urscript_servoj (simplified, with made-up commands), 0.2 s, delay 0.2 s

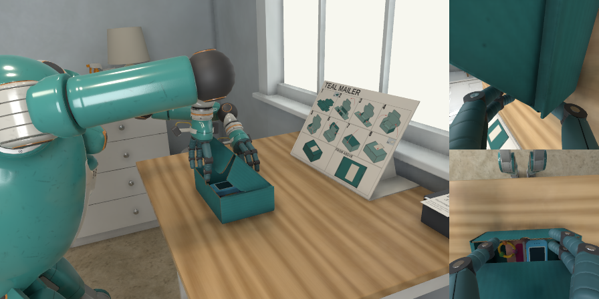R joints 112 39 -88 98 101 -77 -10, 430 -3 117, -10 0 -99, -1 100 0, 80, tips 0 -49 146, 12 48 146, -12 48 147. L joints 74 40 -49 58 111 -65 -75, 611 66 45, 1 -76 -65, -1 65 -76, 28, tips 0 23 145, 12 -22 147, -12 -22 146. Torso joints 433. Base. Camera 179 -933 524, 31 89 -34, 93 -35 -7
right: servoj([1.9532, 0.6727, -1.5419, 1.7134, 1.7690, -1.3456, -0.1658])
right: rq_move(93)
right: set_thumb([0.000, -0.049, 0.146])
right: set_index([0.012, 0.048, 0.146])
right: set_middle([-0.012, 0.048, 0.147])
left: servoj([1.2843, 0.6956, -0.8501, 1.0114, 1.9444, -1.1310, -1.3082])
left: rq_move(199)
left: set_thumb([0.000, 0.023, 0.145])
left: set_index([0.012, -0.022, 0.147])
left: set_middle([-0.012, -0.022, 0.146])
set_torso([0.433])
set_base([0.000, 0.000, 0.0000])

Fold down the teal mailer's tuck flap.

right: servoj([2.1275, 0.7563, -1.4982, 2.0238, 1.7437, -1.3580, 0.1259])
right: rq_move(94)
right: set_index([0.012, 0.048, 0.147])
right: set_middle([-0.012, 0.048, 0.146])
left: servoj([1.2820, 0.6932, -0.8515, 1.0097, 1.9439, -1.1300, -1.3119])
left: set_index([0.012, -0.023, 0.147])
set_base([0.000, 0.000, -0.0001])
